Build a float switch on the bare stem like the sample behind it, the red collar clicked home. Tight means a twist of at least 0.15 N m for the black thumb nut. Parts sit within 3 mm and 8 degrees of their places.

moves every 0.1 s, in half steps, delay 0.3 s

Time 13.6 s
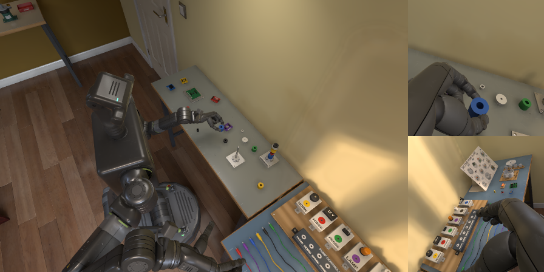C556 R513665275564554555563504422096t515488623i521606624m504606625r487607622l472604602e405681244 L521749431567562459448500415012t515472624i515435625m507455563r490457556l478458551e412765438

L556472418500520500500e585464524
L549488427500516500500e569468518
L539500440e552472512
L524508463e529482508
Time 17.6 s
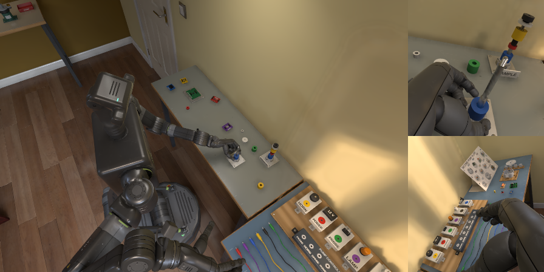C556 R513665275564554555563504422096t515488623i521606624m504606625r487607622l472604602e405681244 L541771400556562445430500429023t515480624i515427625m507456573r490459563l478461557e428761444

L494492511
L476480527
L459466544e466492546
L449456557e458486557
L448452559e459482559
L454458553500500500500e463480553
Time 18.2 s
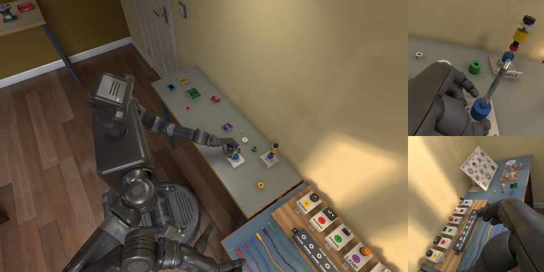C556 R513665275564554555563504422096t515488623i521606624m504606625r487607622l472604602e405681244 L539770402556562445430500429023t515480624i515426625m507456574r490460566l479461560e426760446

L467470537
L486484519
hold
hold
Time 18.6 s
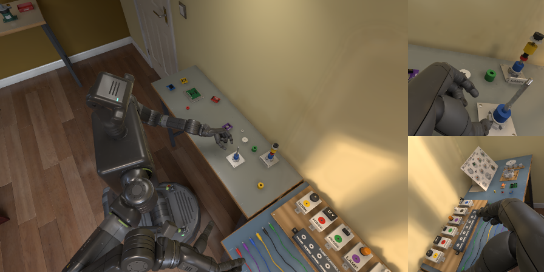C556 R512665275564554555563504422096t515488623i521606624m504606625r487607622l472604602e405681244 L529762412556562445430500429023t515480624i515426625m507456574r490460566l479461560e418757457

hold
hold
Lt500504501i500495501
Lt500513502i500485502
